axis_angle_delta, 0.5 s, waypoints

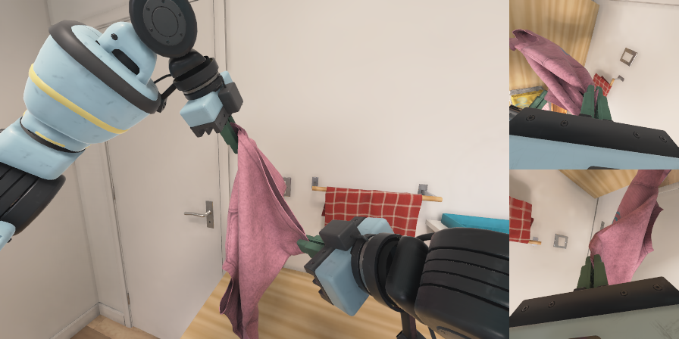R 487 45 422, 70 62 -36, -71 59 -39, 3. L 520 188 588, 64 -16 -75, 76 7 64, 3. Base. Head 20 10. Camera 185 32 605, 93 34 -17, 34 -94 0

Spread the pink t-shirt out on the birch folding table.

right position: -0.1 -3.9 4.0; rotation: -1.00 -0.02 0.04 18.3; gripper: 0.0
left position: 0.0 2.8 -1.4; gripper: 0.1
head: -0.1 0.2
